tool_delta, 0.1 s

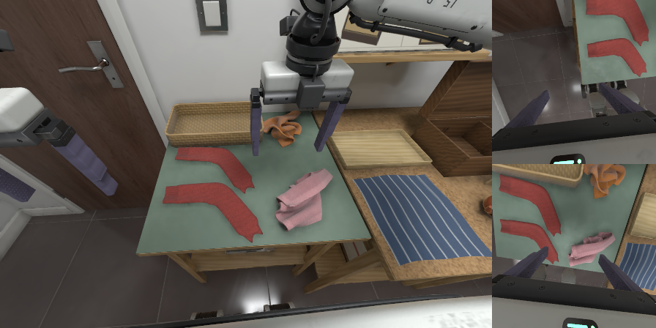R 90 282 286, 0 100 0, 100 0 9, 128. L -302 266 168, 0 100 0, 100 0 9, 128. Base. Head -5 50. Camera 1274, 0 77 64, 100 0 0

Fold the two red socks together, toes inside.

R501497505500500504500 L500500500 B500500501
